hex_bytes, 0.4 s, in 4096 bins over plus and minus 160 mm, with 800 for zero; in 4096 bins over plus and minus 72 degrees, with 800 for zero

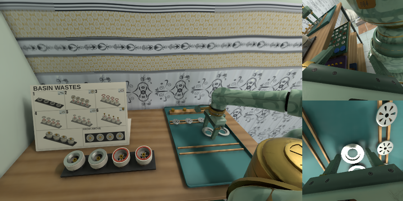R 303 484 457, 0 100 0, -8 0 100, 75. L -142 525 9, 84 45 30, -6 63 -77, 110. Base. Head -43 33. Camera 506, 0 54 84, 100 0 0

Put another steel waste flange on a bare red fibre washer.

7FF807801800800800761800800800800800800000800800800800800
